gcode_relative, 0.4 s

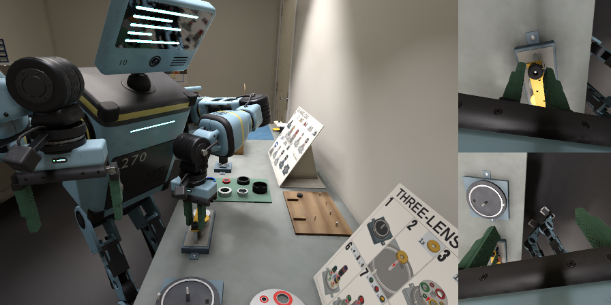R 420 -369 269, 0 0 -100, -60 -80 0, 110. L 398 -78 91, 0 0 -100, -98 -18 -1, 27. Base. Camera 836 -526 514, -56 76 -34, 81 59 1

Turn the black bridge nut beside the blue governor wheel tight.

T2 G91 G1 X-0.7 Y-0.1 Z0.7 A-0.6 B0.1 C47.6 S26.9
